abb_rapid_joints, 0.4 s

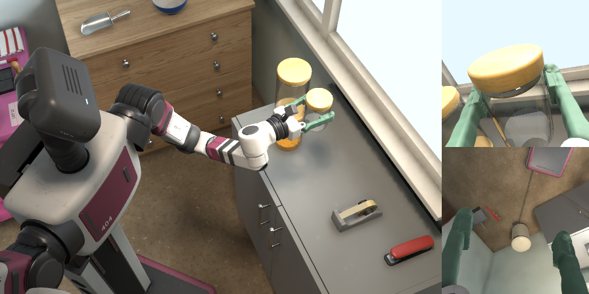R joints 16 138 112 -39 88 -161, 271 -287 547, 0 0 -100, 0 100 0, 100. L joints 2 24 113 -52 -67 -116, 435 485 376, 59 81 -3, 81 -59 0, 69. Torso joints 888. Camera 572 -332 1356, -27 50 -82, 91 40 -6
T_ROB_R: MoveAbsJ [16.0,138.4,112.3,-39.2,88.0,-160.8], vmax, fine, tool0;
T_ROB_R: g_MoveTo 100.0;
T_ROB_L: MoveAbsJ [1.6,24.1,113.4,-51.8,-67.5,-115.7], vmax, fine, tool0;
T_ROB_L: g_MoveTo 68.8;
Set_torso [887.9];

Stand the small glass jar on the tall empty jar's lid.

T_ROB_R: MoveAbsJ [16.3,138.1,112.5,-39.4,88.2,-160.5], vmax, fine, tool0;
T_ROB_L: MoveAbsJ [5.5,41.7,119.2,-41.3,-89.8,-116.4], vmax, fine, tool0;
T_ROB_L: g_MoveTo 59.5;
